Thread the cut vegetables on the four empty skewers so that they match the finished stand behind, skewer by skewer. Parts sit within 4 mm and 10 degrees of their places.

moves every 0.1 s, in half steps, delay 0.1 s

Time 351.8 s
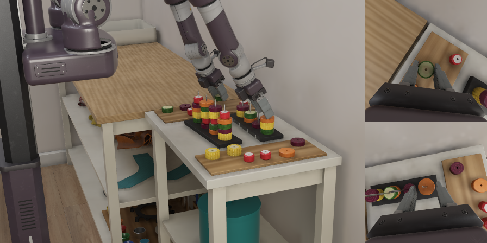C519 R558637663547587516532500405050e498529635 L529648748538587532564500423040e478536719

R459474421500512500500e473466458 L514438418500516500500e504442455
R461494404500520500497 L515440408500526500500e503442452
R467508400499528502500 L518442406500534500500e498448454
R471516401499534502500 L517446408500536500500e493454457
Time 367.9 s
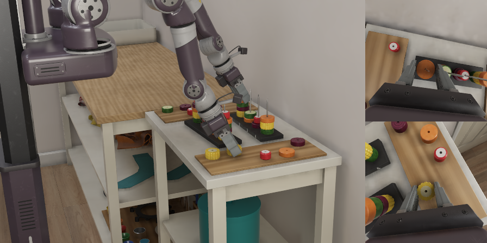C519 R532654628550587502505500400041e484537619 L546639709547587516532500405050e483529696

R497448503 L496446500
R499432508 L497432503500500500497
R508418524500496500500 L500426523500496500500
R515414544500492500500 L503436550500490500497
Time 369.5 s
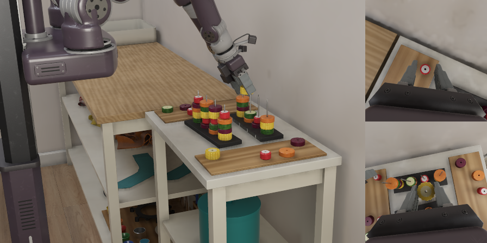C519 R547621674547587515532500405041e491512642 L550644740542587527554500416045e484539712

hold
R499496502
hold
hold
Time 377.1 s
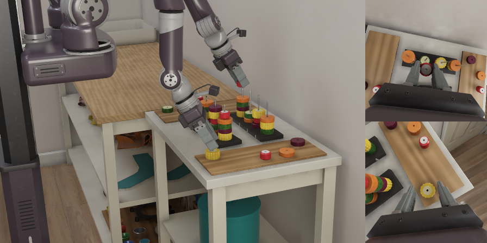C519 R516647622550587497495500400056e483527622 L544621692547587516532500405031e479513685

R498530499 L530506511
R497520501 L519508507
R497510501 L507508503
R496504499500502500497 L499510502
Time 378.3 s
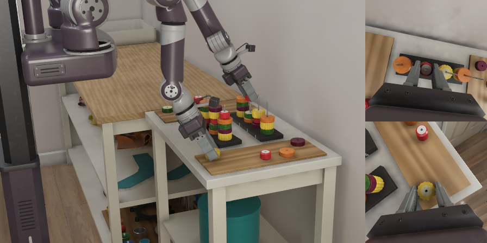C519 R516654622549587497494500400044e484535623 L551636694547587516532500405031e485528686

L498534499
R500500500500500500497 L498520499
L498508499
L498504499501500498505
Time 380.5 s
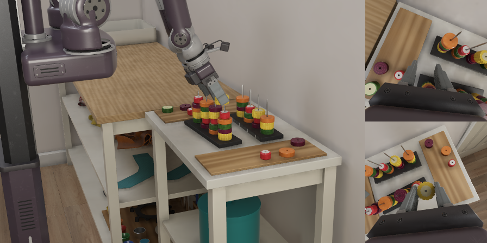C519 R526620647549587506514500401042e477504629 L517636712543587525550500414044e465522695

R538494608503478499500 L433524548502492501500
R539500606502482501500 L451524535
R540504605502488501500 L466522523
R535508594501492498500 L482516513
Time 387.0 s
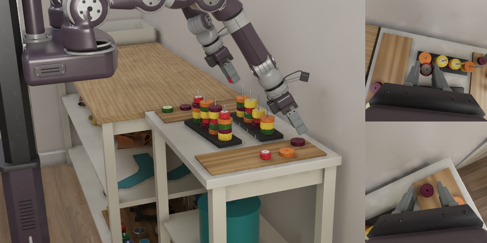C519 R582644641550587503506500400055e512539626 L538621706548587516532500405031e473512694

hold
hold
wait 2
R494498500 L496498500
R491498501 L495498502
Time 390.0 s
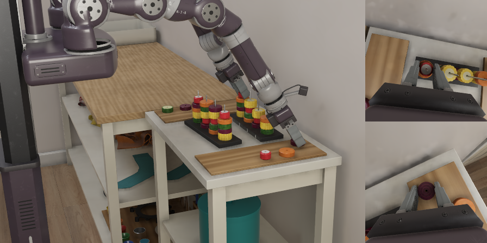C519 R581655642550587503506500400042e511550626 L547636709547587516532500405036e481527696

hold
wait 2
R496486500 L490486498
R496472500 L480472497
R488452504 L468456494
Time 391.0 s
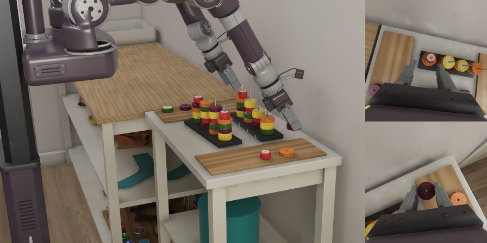C519 R578640645550587504508500400042e510537627 L535626710547587517535500406054e473517696

R438420534499476502500e466414506 L394516544499470502500
R435428537499472502500e460424504 L400522544499464502500
R432440539499474502500e452440503 L403526543501462503500e487504506
R434452539502482501500 L407522544502460501500
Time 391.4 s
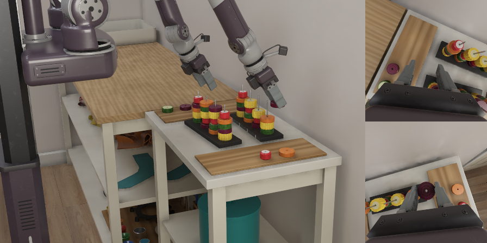C519 R566625653549586512525500403042e502519629 L514629718542587526554499416054e462516698

R437472536502488501500 L405526543500462500500
R448492530 L401530546500466500500
R462502522499498502500 L400532546502470501500
R475506514 L410534541502480501500
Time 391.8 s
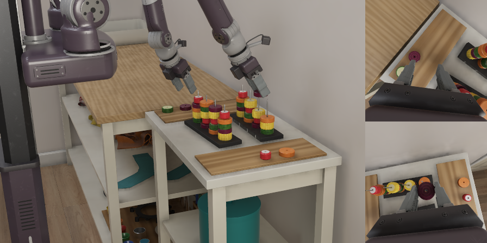C519 R555620660548586516532500405042e492513630 L495635727534587536573499432054e458517701

R485506507 L425532534502490501500
L444528524
L460524515e500520523
L478518507e513516518
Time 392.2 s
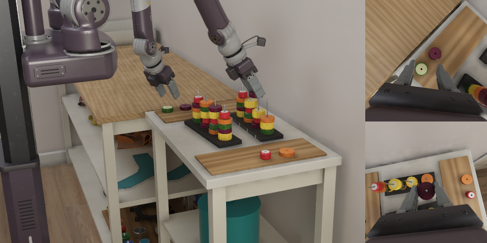C519 R552621661547587516532500405042e490514632 L481642734532587539578500437054e453522707

L490514503
hold
hold
hold
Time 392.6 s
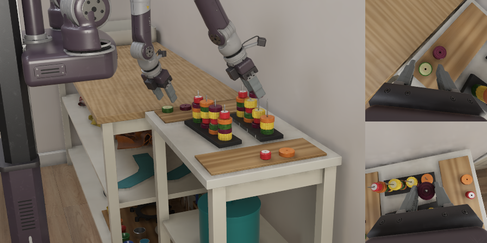C519 R552621661547587516532500405042e491514632 L479644735531587539578500437054e454525709

hold
R498498499
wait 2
L501498498
hold
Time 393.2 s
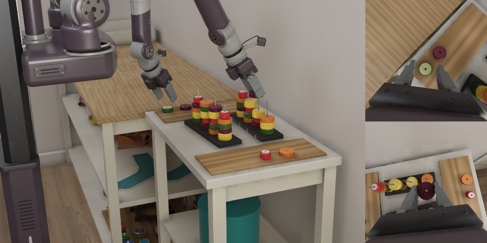C519 R552621661547587516532500405042e491514632 L479644735531587539578500437054e454525709

hold
hold
R510498502 L499512497
R521498506 L501524496
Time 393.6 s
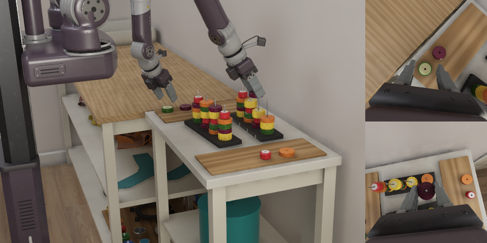C519 R552621661547587516532500405042e491514632 L479644734531587539578500437054e454525709

R533500510 L501534496
R538504512 L501536498
R531506509 L499532497
R519508505 L499520497
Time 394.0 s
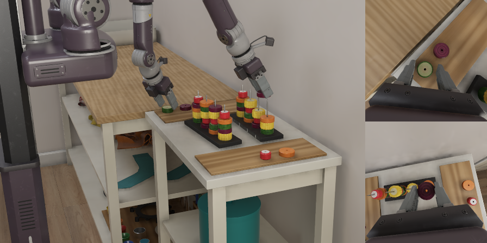C519 R560622664547587516532500405042e496514634 L480652734531587539578500437054e456532709

R508508501 L497510497
R501508498 L496504499500500500497
R497512497 L498502499
R498518499
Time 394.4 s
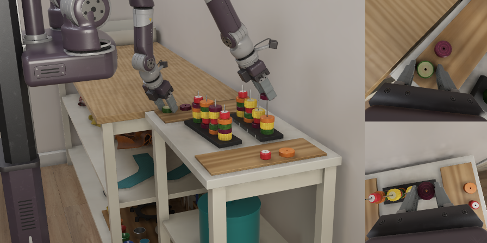C519 R561624664547587516532500405042e499517635 L480654734531587539578500437051e457535709

R498530499 L500500500500500500497
R500540500
R498546499 L498500499500500500497
R496548499
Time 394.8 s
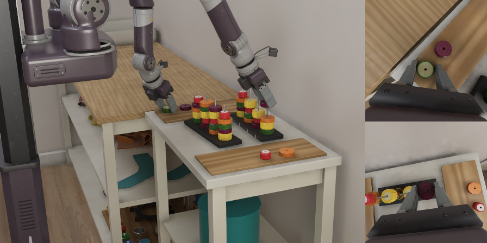C519 R561632664547587516532500405042e499523635 L480654734531587539578500437046e457535709

R498536499 L498500499500500500497
R499524497
R498512499 L498500499500500500497
R496506499500500500506
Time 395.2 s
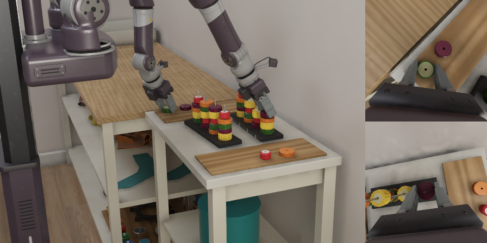C519 R561639664547587516532500405042e499531635 L480654734531587539578500437041e457535709

L498500499500500500497
hold
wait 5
R501498498
hold
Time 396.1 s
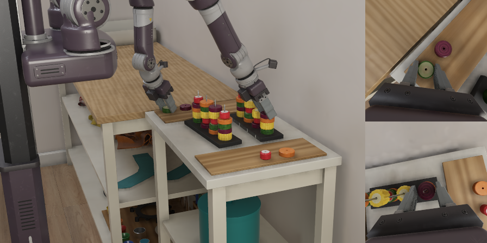C519 R561639664547587516532500405048e499532635 L480654734531587539578500437040e457535709

hold
hold
R491486495 L498486499
R484470492 L501470498
R473452486 L507450494
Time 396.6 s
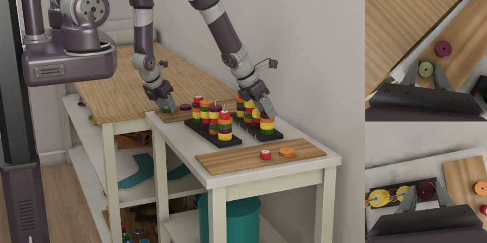C519 R561639664547587516532500405048e499531635 L480653734531587539578500437040e456534709

R465444474500502500497 L515436484
R467460441500510500500 L532428467501502498500
R476488405500518500500 L552428453501506498500
R488514391500528500500 L567438442500514500500
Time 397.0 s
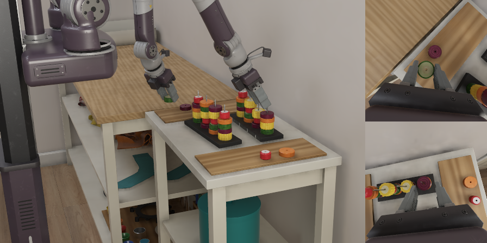C519 R556629658548586515529500404045e493522630 L483642731532587539577500437040e456523705

R495526389499536502500e498516459 L575448436499520502500
R498534392499540502500e505520463 L578456435499524502500
R497536394498538499500e505526463 L578462433500528500500
R495538404498528499500e501534462 L577466431498530499500
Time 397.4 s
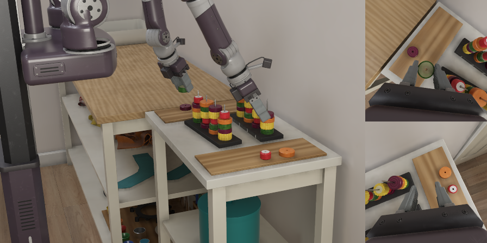C519 R554633636549587504507501400045e490524620 L498630719536587535569501428040e460513696

R494534419498516499500e500532461 L577468431498532499500
R495530438500508500500 L580470429499532497500
R498528461 L580474429499532497500
R499522480 L582476430498528499500
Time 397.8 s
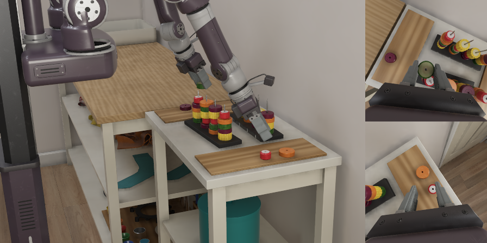C519 R554641619550587497493500400045e490531613 L514624705542587526552500414040e464509689

R497516490498500499500 L582478430500526500500
L582482430500520500500
L579486431498514499500
L573492437499508497500
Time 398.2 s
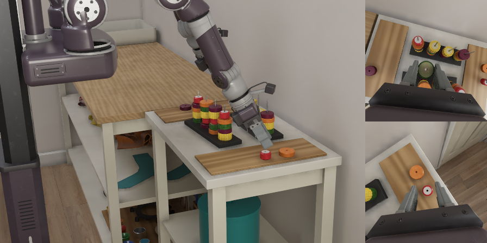C519 R554645617550587496493500400045e489535611 L531620690546587518536501407040e472508683

R497498501 L563496447
L547502460
L532506471498502499500
L519506484
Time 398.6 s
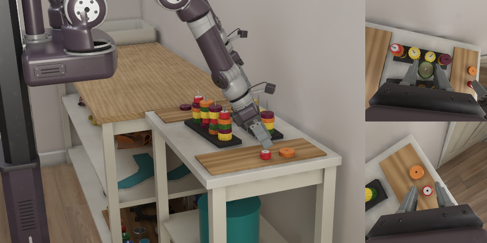C519 R554644617550587496493500400045e489535611 L544620679547587517533500405040e479512676

L512504492
hold
hold
L497498501
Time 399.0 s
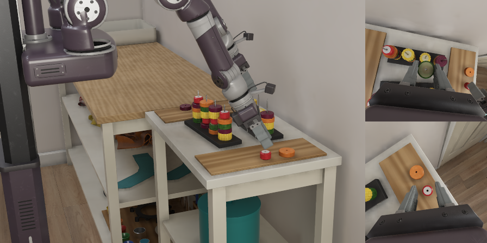C519 R554644617550587496493500400045e489535611 L548621676547587516532500405040e480514675

hold
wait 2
R497498503 L495498502
L494498504
hold
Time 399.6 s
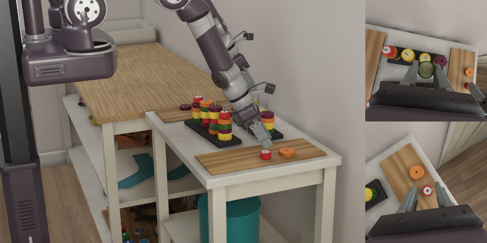C519 R554645617550587496493500400045e489535611 L548621676547587516532500405040e480514675

hold
hold
R496510500 L507498505
R496524500 L520500510
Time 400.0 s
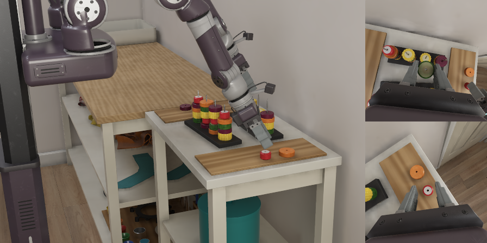C519 R554645617550587496493500400045e489535611 L547621676547587516532500405040e480514675

R496534499 L531502514
R498536499 L535502515
R497530501 L529504513
R497520501 L518508509
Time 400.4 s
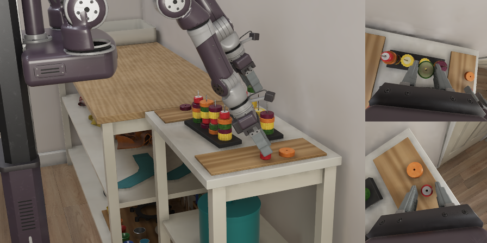C519 R554651617549587496493500400045e490541611 L553622679547587516532500405040e482517677

R496510500 L507510505
R496504500500500500497 L499512502
L497512501
R497500501500500500497 L496518500
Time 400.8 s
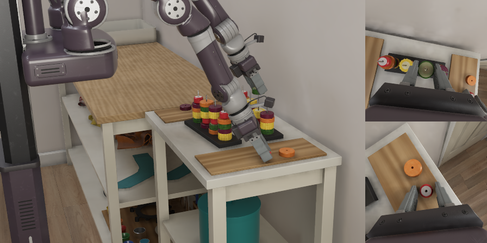C519 R554654617550587496493500400042e490544611 L556624680547587516532500405040e484521677

L496528500
R497500501500500500497 L497536501
L497542501
R497500501500500500497 L497544501
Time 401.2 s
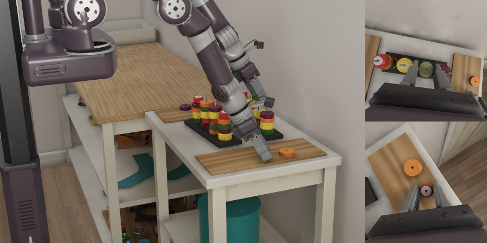C519 R554654617550587496493500400036e490544611 L556630680547587516532500405040e485526677

L497534501
R497500501501500498497 L497522501
L497510501
R498500499500500500497 L497504501500500500507
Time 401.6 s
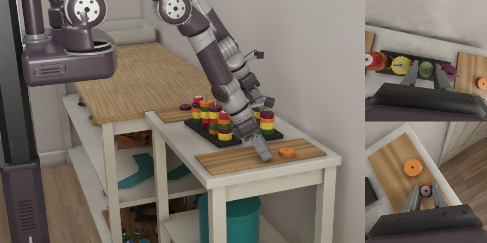C519 R554654617550587496493500400031e489544611 L556637680547587516532500405040e486533677

hold
hold
hold
L496498499
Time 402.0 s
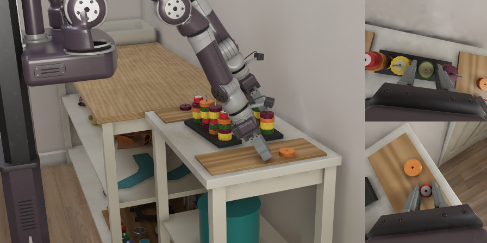C519 R554654617550587496493500400031e490544611 L556638680547587516532500405047e486534677

hold
hold
hold
R497486501 L490486498
R499470504 L482470496
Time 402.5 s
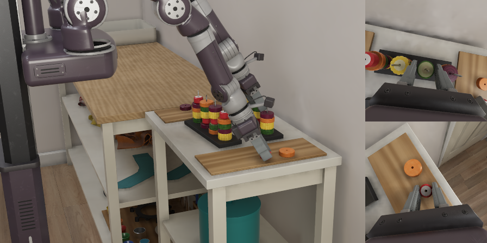C519 R554654617550587496493500400031e490544611 L556638680547587516532500405047e486534677

R497452518 L472450494
R496442539500498500500 L460442498500498500509
R495436564500490500500 L441456527500496500500
R496436584500482500500 L423480559500492500500
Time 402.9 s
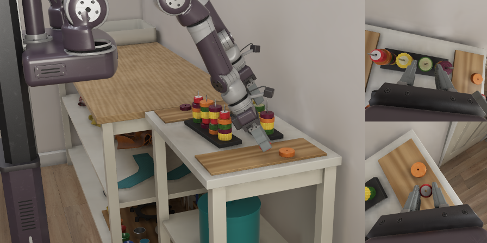C519 R554646620550587497493500400031e490536614 L552630678547587516532500405047e483524676

R496440590500472500500 L416500582500488500500e472474541
R497444588500466500500 L416512588500482500500
R495448588500462500500 L420518589500478500500
R495448588500464500500 L420518588502474501500
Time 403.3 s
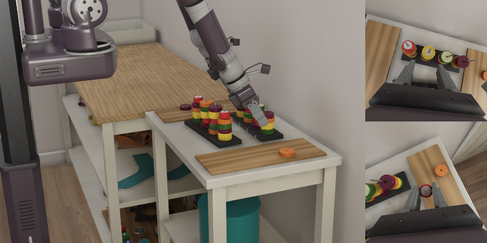C519 R553634638550587505511499401031e489525621 L537628692546586519539499408056e477517684

R495452581502472501500 L422518588501472503500
R496458573502482501500 L422520588501472503500
R497468559 L421522590502474501500
R497476542500496500500 L421524590500476500500
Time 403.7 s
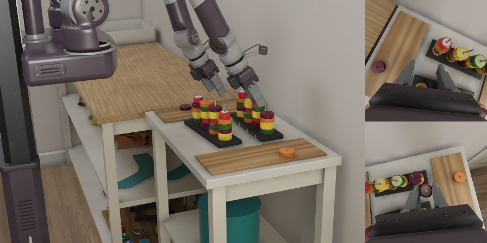C519 R553625654548587515531500405031e490517627 L521632710542587527556500417056e471517693

R498482527 L422524588500480500500
R498488516 L424526585502484501500
L433526575
L444524564502496501500
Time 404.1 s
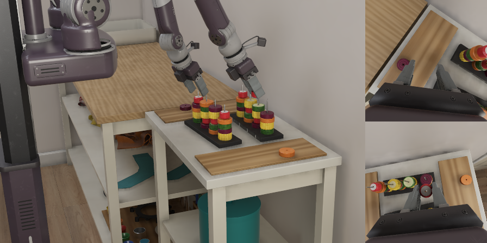C519 R552621661547587516532500405031e491513632 L506637728537587533566499425056e465521704

R499498497 L456522548
L468520533
L481516516
L491512507
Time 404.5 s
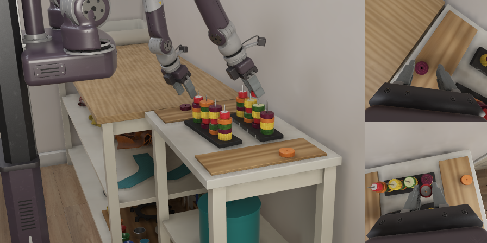C519 R552621662547587516532500405031e491513632 L497642739537587533568500426056e460525712

L497506501
hold
hold
hold
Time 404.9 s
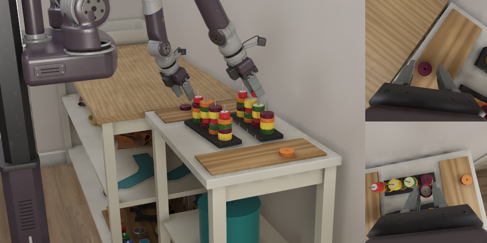C519 R553621662547587516532500405031e491513632 L496644740537587534568500426056e460527713

hold
hold
R499498497 L500498496
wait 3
R508498501 L498510499
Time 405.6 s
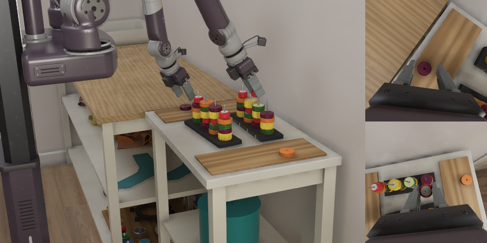C519 R553621661547587516532500405031e491513632 L496644739537587534568500427056e460527713

R521498506 L499524497
R531502507 L499534497
R536504511 L499536497
R529506509 L498530499
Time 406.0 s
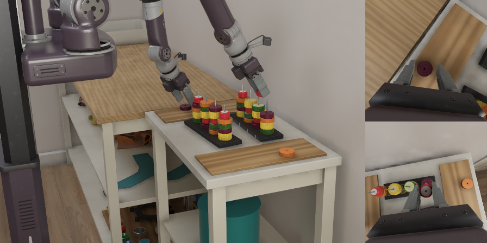C519 R558621663547587516532500405031e495514633 L496650739536587534568500426056e461531713

R518508504 L498520499
R508510501 L496510499
R503510499 L497504497500500500497
R499514497
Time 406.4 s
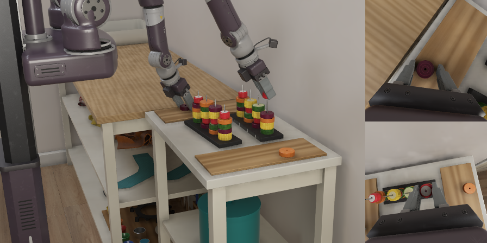C519 R562624664547587516532500405031e499516635 L496654739537587534568500427056e462536714

R496518499
R498524499 L498500499500500500497
R498528499
R499532497 L498500499500500500497
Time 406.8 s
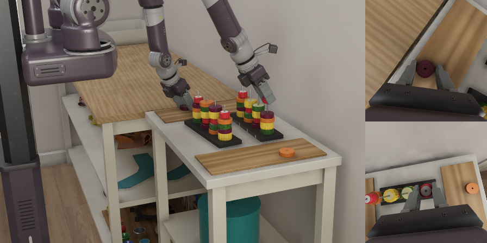C519 R562628664547587516532500405031e499520635 L496654739536587534568500426050e462536713

R497534497
R496528499 L498500499500500500497
R498518499
R498508499 L500500500501500498497
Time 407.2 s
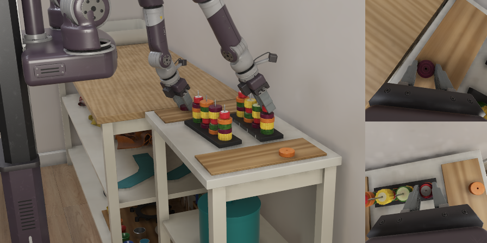C519 R561635664547587516532500405031e499527635 L496654739536587534568500426044e462536713

R499502497500500500505
hold
hold
R498498499
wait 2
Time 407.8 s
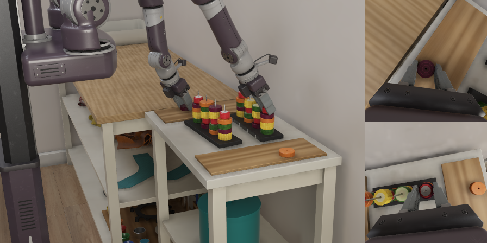C519 R561636664547587516532500405036e499528635 L496654739537587534568500427043e462536713

R491486496 L498486499
R483472494 L501474496
R475450486 L512460485
R470442472500502500522 L524452470500500500500
R488458440500508500500 L542448452500504500500
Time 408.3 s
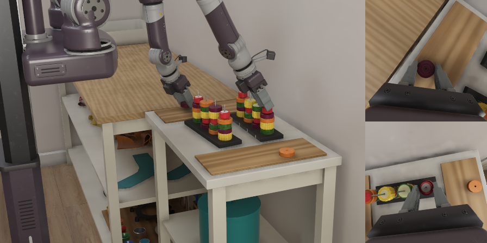C519 R559631663547587516532500405036e497523634 L497650738537587534568500426043e462532712

R509486407500518500500 L557452438500508500500
R528510391500528500500 L566454431500514500500
R537524390500536500500 L567458429500522500500
R539534395500538500500 L567460429500528500500
